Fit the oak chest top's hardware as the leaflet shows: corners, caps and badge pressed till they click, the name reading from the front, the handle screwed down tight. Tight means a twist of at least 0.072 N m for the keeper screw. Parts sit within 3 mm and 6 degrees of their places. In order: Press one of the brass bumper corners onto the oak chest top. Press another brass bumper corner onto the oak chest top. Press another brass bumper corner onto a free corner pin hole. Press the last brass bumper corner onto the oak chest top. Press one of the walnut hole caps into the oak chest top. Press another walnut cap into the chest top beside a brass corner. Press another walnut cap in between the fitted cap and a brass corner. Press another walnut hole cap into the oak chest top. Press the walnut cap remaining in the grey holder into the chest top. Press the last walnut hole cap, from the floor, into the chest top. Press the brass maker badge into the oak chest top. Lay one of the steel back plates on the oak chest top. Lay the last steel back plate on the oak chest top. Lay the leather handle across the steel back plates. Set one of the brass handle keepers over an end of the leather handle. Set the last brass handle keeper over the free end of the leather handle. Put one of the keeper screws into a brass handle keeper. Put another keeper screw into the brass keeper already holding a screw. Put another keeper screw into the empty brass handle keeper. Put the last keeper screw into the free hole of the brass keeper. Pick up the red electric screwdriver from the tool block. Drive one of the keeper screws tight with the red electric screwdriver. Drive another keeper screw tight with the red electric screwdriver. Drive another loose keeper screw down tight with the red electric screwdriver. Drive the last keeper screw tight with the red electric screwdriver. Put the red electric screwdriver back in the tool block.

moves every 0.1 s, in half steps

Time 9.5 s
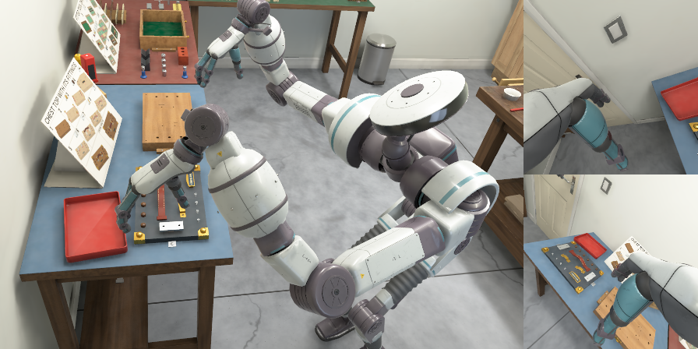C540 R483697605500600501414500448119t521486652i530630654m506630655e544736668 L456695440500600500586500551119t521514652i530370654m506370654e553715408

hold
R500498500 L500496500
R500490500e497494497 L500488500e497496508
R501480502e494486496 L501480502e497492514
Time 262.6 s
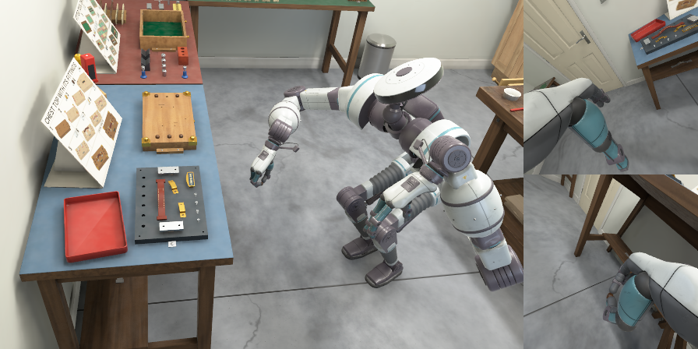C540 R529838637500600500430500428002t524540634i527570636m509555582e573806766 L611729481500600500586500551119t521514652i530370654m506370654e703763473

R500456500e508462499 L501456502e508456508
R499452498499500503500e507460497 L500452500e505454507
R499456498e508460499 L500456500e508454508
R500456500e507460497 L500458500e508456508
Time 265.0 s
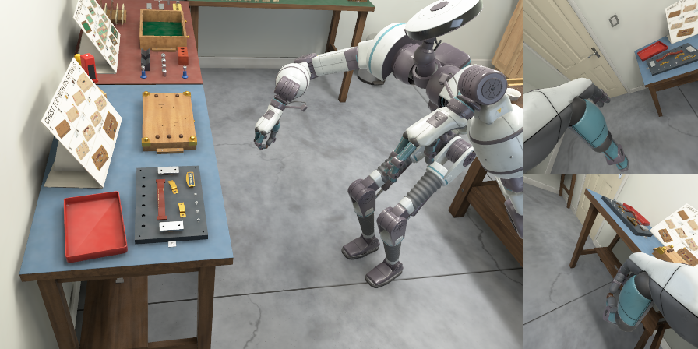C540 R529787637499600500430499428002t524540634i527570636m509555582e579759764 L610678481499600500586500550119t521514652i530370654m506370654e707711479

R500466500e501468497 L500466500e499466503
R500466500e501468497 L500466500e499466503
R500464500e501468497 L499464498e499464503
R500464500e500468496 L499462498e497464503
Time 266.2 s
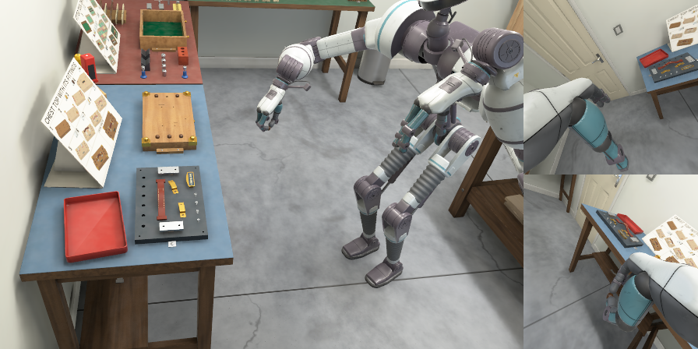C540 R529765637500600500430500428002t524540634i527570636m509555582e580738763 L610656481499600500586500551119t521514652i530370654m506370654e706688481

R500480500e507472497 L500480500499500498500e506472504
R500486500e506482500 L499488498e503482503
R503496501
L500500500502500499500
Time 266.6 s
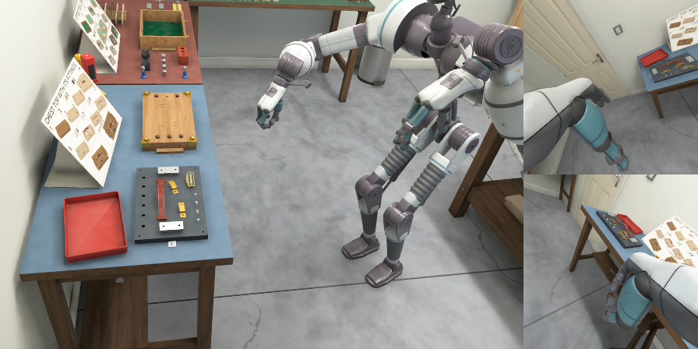C540 R529763637500600500430500428002t524540634i527570636m509555582e581734762 L610654481500600500586500550119t521514652i530370654m506370654e707685482

R500498500 L500498500
hold
hold
hold
R500492500 L500492500
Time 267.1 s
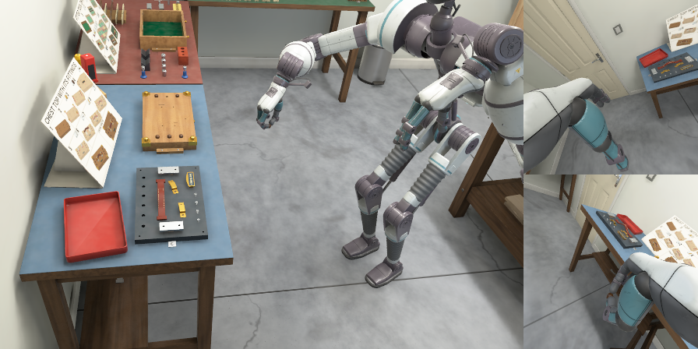C540 R529763637500600500430500428002t524540634i527570636m509555582e581734762 L610654481501600501586499550119t521514652i530370654m506370654e707685482

R497478499e503488497 L503478501499500503500e497486503
R497460497498500501500e505472496 L503460503e500468504
R497444497499500503500e505458496 L503444503e498452505
R500440500e502454495 L503438503498500501500e492448508
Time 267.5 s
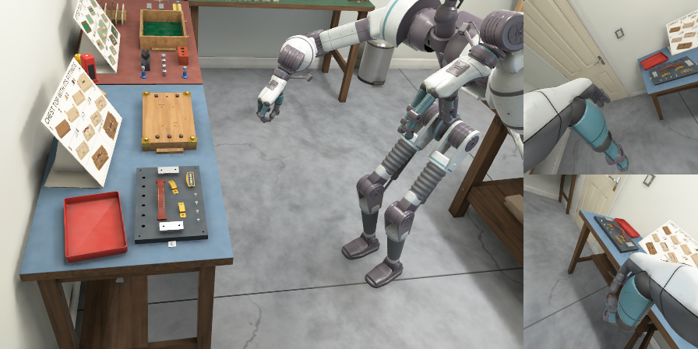C540 R529753636499600500430499428002t524540634i527570636m509555582e581728762 L611644481499600500586501550119t521514652i530370654m506370654e706679482

R498440501e505452496 L503438501e497446508
R499448498498500501500e506452498 L503446501e504448509
R499454498e508454499 L503454501e508452510
R500454500e507454497 L503454501e508452510
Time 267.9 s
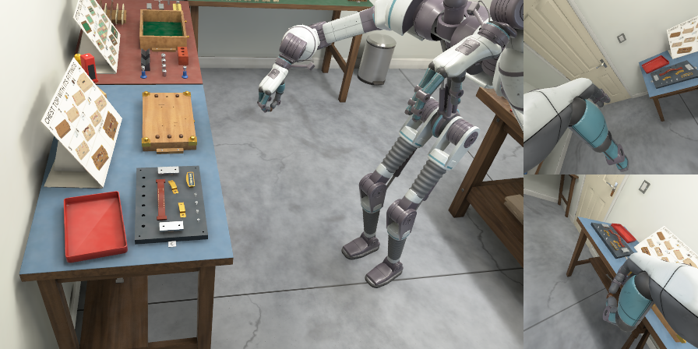C540 R528742636498600499430498428002t524540634i527570636m509555582e582718761 L611633482499600500586501550119t521514652i530370654m506370654e706667484

R500454500e509456496 L500456500e507454512
R502458499e511456495 L498458501e508456514
R503464501e513458495 L498462501e509458516
R503474501502500499500e516462496 L497474497e511464517
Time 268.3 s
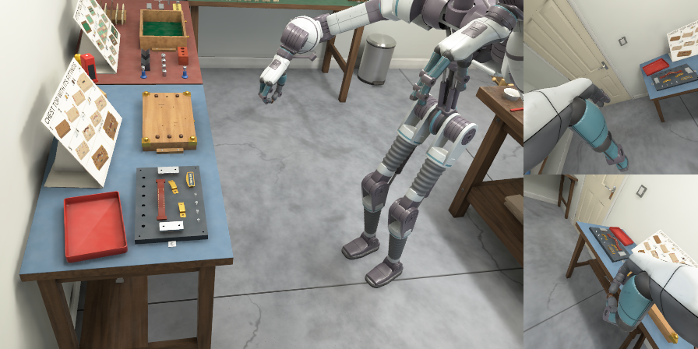C540 R529733636498600499430498428002t524540634i527570636m509555582e585709760 L611624482499600500586501550119t521514652i530370654m506370654e707657487

R505494502503500497500e519472494 L494496496501500497500e512478519
R503508503e514490496 L494510496e505494511
L494512496
hold
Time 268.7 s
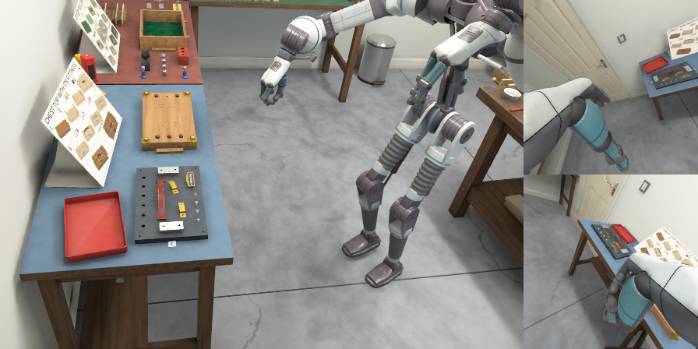C540 R530736637501600500430501428002t524540634i527570636m509555582e588706760 L610627481501600501586499550119t521514652i530370654m506370654e709656490

hold
R498492501500500500500
R503500501 B501500500
L503498501 B507498500
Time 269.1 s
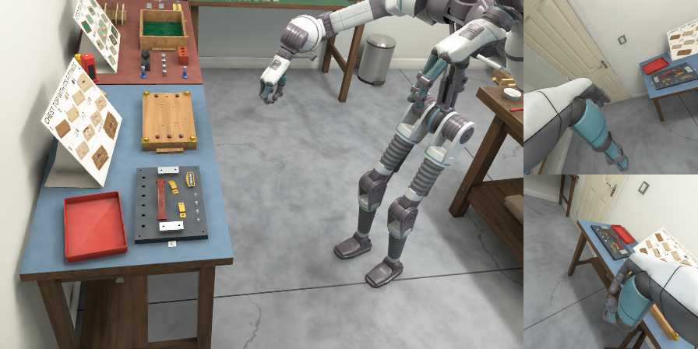C540 R529734637500600500430500428002t524540634i527570636m509555582e587706760 L610625481500600500586500550119t521514652i530370654m506370654e708655489

B516494500
B527490500
B538487500
B547484500
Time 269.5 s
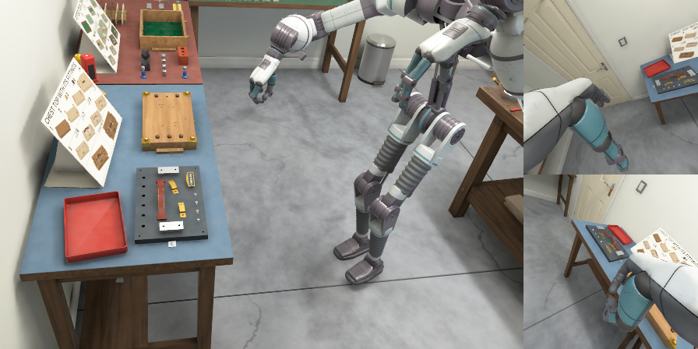C540 R519734635500600500430500428002t524540634i527570636m509555582e577706757 L600625479499600500586500550119t521514652i530370654m506370654e698655487

B553482500
B558480500
B562479500
B564478500
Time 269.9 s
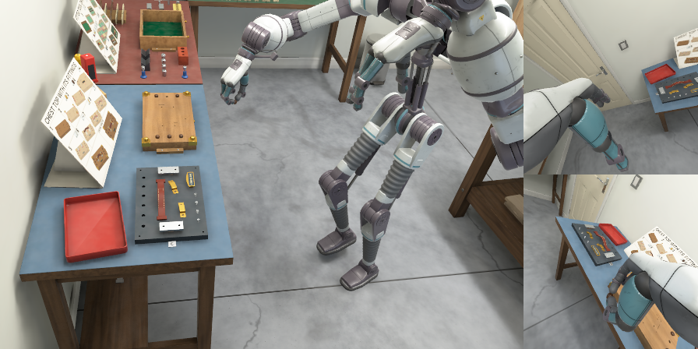C540 R490734629500600500430500428002t524540634i527570636m509555582e551706752 L571625473500600500586500550119t521514652i530370654m506370654e673655482

B564478500
B563478500
B560479500
B555481500
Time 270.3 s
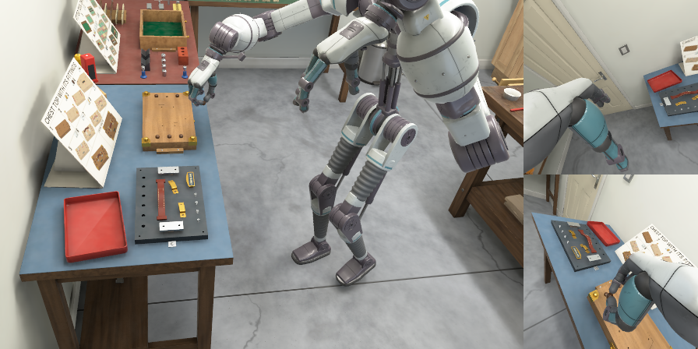C540 R462735623501600500430501428002t524540634i527570636m509555582e523706746 L542625467500600500586500550119t521514652i530370654m506370654e645655476

B548484500
B540487500
B530490500
B520493500
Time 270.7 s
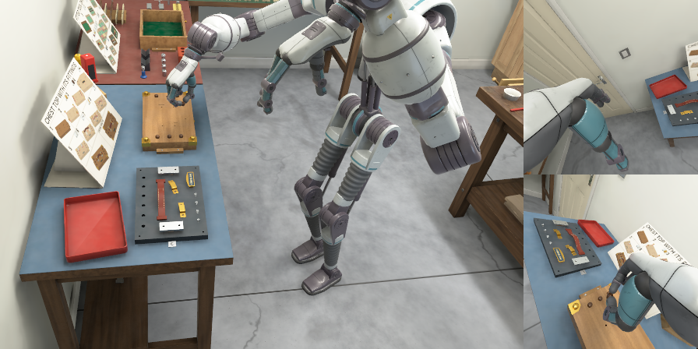C540 R445735619501600500430501428002t524540634i527570636m509555582e505706742 L526626463501600500586499550119t521514652i530370654m506370654e626655472

B510496500
hold
hold
hold
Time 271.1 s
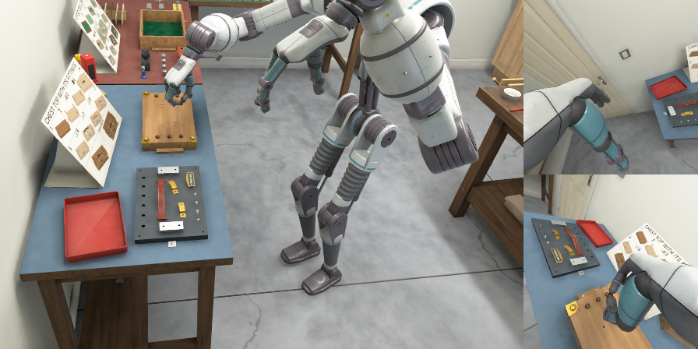C540 R445734619500600500430500428002t524540634i527570636m509555582e503706742 L526625464500600500586500550119t521514652i530370654m506370654e624655472

hold
hold
hold
hold
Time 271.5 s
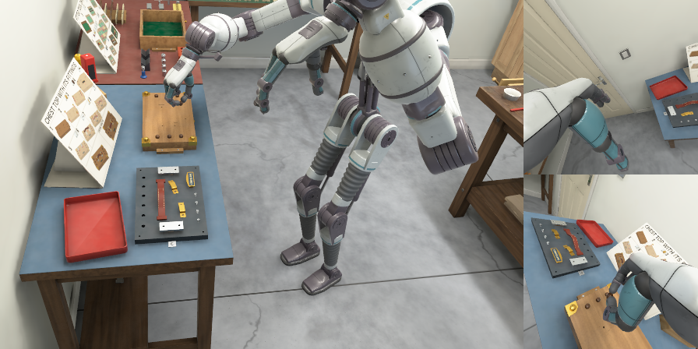C540 R445734619500600500430500428002t524540634i527570636m509555582e503706742 L525625463500600500586500550119t521514652i530370654m506370654e624655472

hold
hold
hold
Re497492503
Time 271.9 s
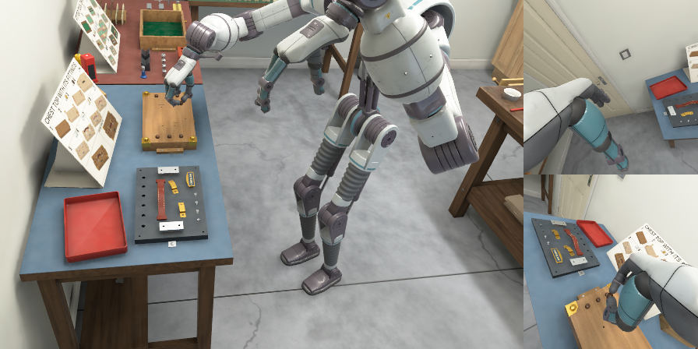C540 R445734619500600500430500428002t524540634i527570636m509555582e503706742 L525625463500600500586500550119t521514652i530370654m506370654e624655472

Re486470512
R499498498e474450522
Re471442523
Re474444520
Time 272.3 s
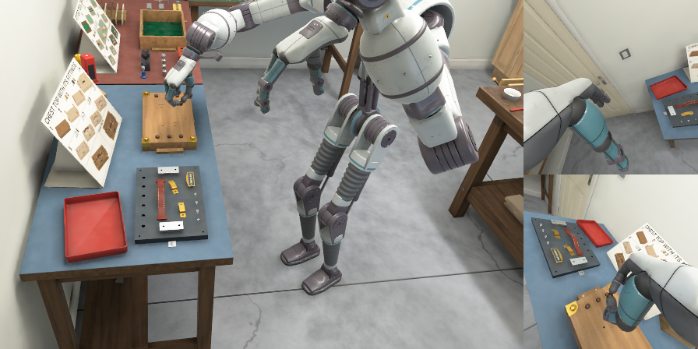C540 R445734619500600501430501429002t524540634i527570636m509555582e498697745 L525625463500600500586500550119t521514652i530370654m506370654e624655472

Re477444518
Re478446516
Re479448513
Re479450511
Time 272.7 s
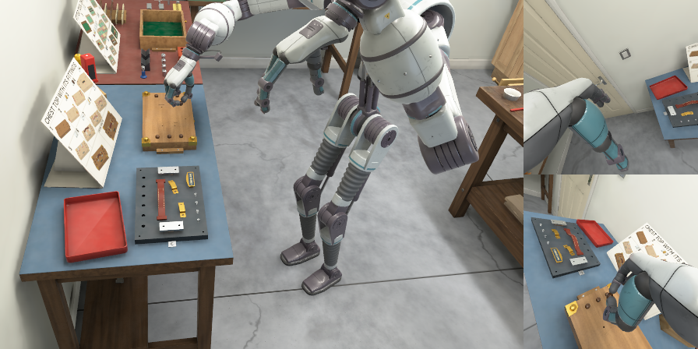C540 R445734619500600501430501429002t524540634i527570636m509555582e493686748 L525625463500600500586500550119t521514652i530370654m506370654e624655472

Re480452508
Re483454507
R499498498e484456504
Re484456502
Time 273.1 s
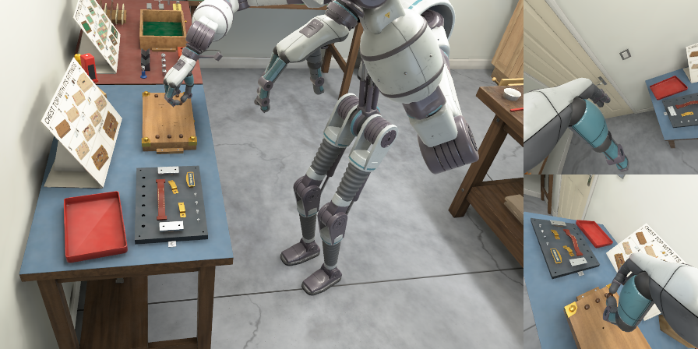C540 R444734619500600500430500429002t524540634i527570636m509555582e489676749 L525625463500600500586500550119t521514652i530370654m506370654e624655472

Re486460502
Re486462502
Re487462501
R502500499500498500500e487464499
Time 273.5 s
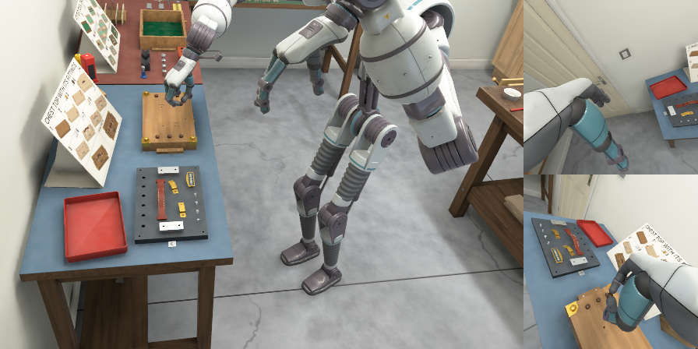C540 R445735619501600500430501429002t524540634i527570636m509555582e486668750 L525625463500600500586500550119t521514652i530370654m506370654e624655472

Re488462498
Re488464498
Re490466498
Re490468496
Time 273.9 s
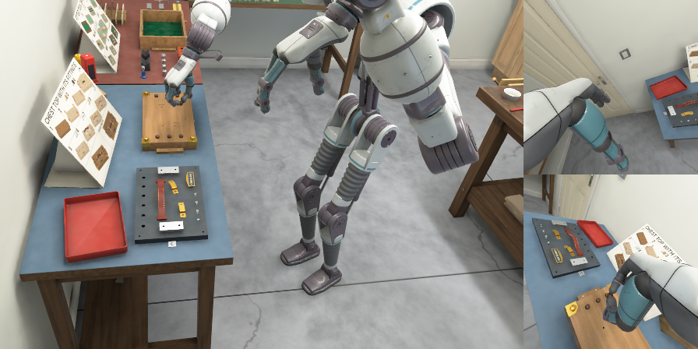C540 R445734619500600500430500428002t524540634i527570636m509555582e484661749 L525625463500600500586500550119t521514652i530370654m506370654e624655472

Re490466496
hold
Re497490497
hold
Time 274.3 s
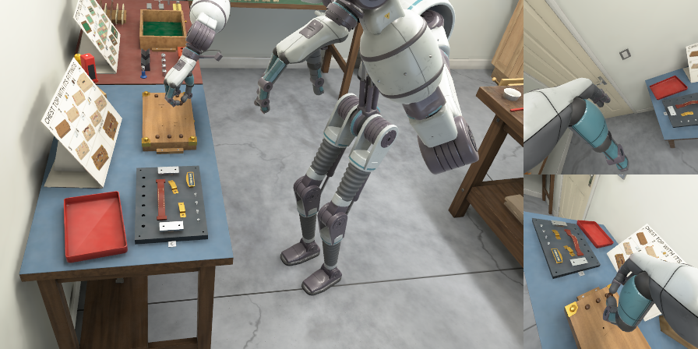C540 R445734619500600500430500428002t524540634i527570636m509555582e482656749 L525625463500600500586500550119t521514652i530370654m506370654e624655472

hold
hold
R493508514
R485516530
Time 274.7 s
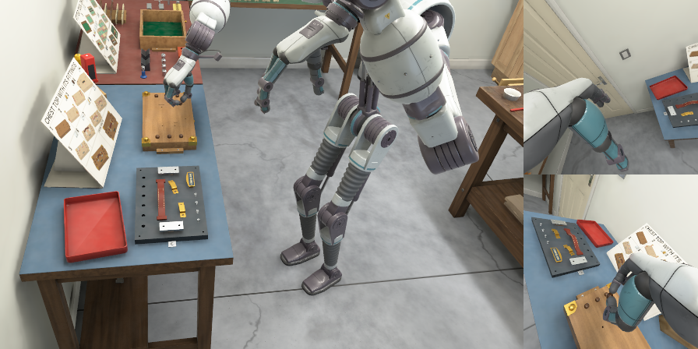C540 R444735620500600500430500428002t524540634i527570636m509555582e483656749 L525625463500600500586500550119t521514652i530370654m506370654e624655472

R473530555
R464540574
R458546587
R455548590e532484541
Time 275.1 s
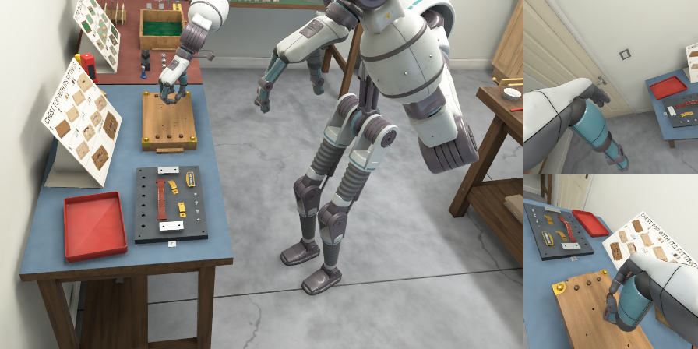C540 R436744637500600500430500428002t524540634i527570636m509555582e489654757 L525625463500600500586500550119t521514652i530370654m506370654e624655472

R454552591e528484536
R456552586
R470568563
R481576536
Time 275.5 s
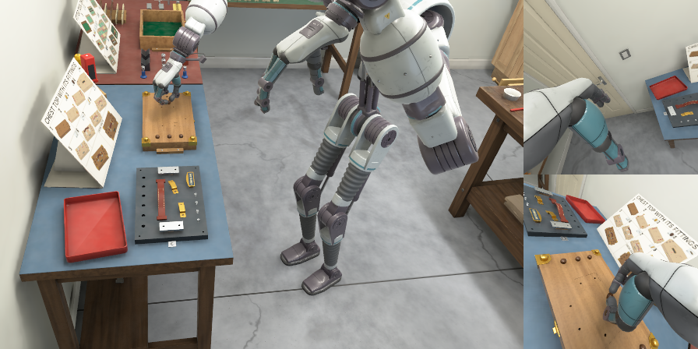C540 R429754652501600500430500428002t524540634i527570636m509555582e493653763 L525625463500600500586500550119t521514652i530370654m506370654e624655472

R493568514
R499546503501500502500
R501520497
hold
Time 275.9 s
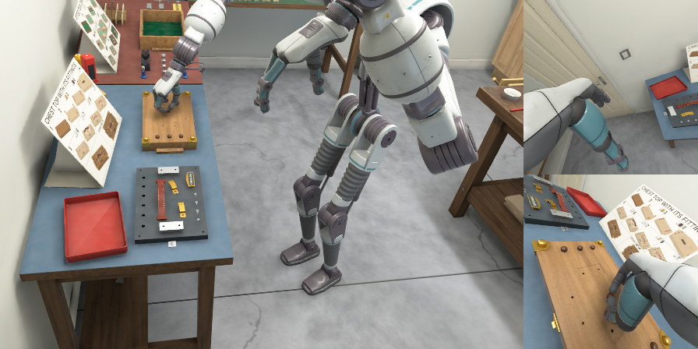C540 R428765653500600500430500428002t524540634i527570636m509555582e492657761 L525625463500600500586500550119t521514652i530370654m506370654e624655472

hold
hold
hold
R500504500503500501500
R500506500503500503500
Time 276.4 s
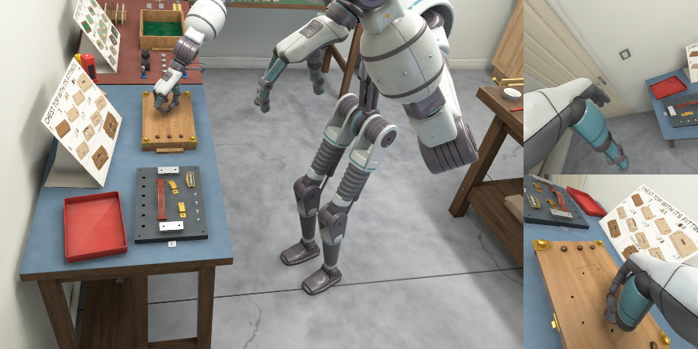C540 R428765653500600501430500428002t524540634i527570636m509555582e492657761 L525625463500600500586500550119t521514652i530370654m506370654e624655472

R500508500
R500506500
R500506500
R500506500
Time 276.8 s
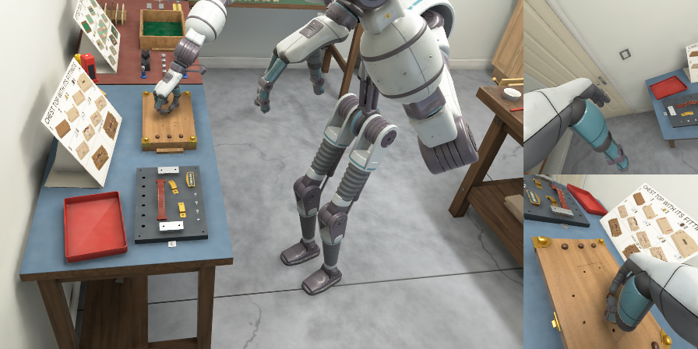C540 R428767653499600502430500428002t524540634i527570636m509555582e492658760 L525625463500600500586500550119t521514652i530370654m506370654e624655472

hold
hold
hold
Rt500502499i500498499
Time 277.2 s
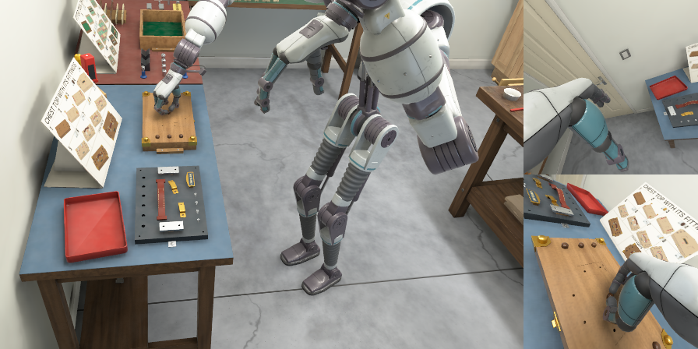C540 R428767653499600502430500428002t524540634i527570636m509555582e492658760 L525625463500600500586500550119t521514652i530370654m506370654e624655472

Rt500499500i500499500
Ri500501500
Rt500499500
Rt500499500i500502500
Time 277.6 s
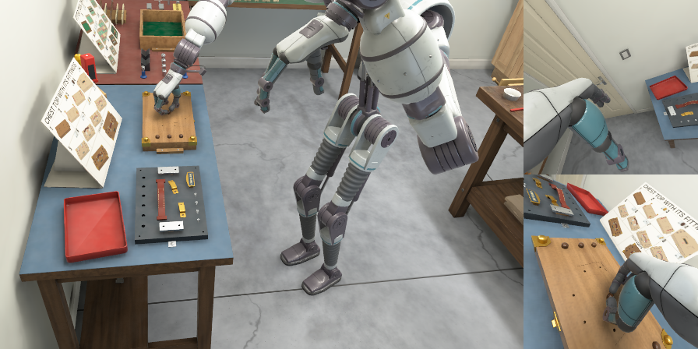C540 R428767653499600502430500428003t524539634i527571636m509555582e492658760 L525625463500600500586500550119t521514652i530370654m506370654e624655472

Rt500496500i499507500m500499505
Rt500494500i499510499m500500507
Rm500500508
Rt500498500m500500506
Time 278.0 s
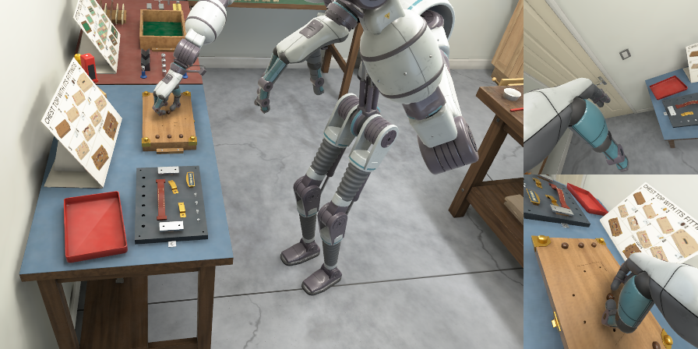C540 R428767653499600502430500428013t524534633i526580635m509554589e492658760 L525625463500600500586500550119t521514652i530370654m506370654e624655472

Rm500500504
Rt500501500
Rm500500501
R500496500m500500501
R500488500
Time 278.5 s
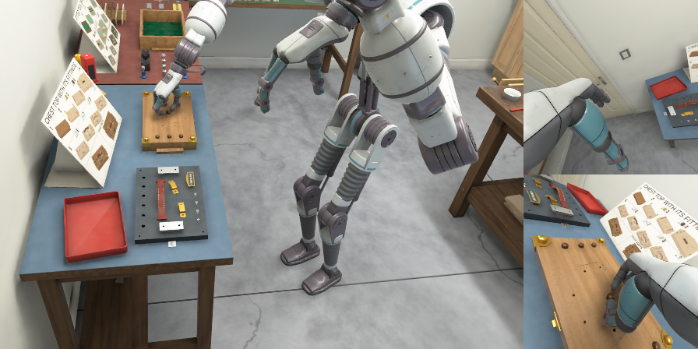C540 R428767653499600502430500428012t524535633i526581635m509554592e492658760 L525625463500600500586500550119t521514652i530370654m506370654e624655472

R500478500
R500472500
R500462500
R500450500
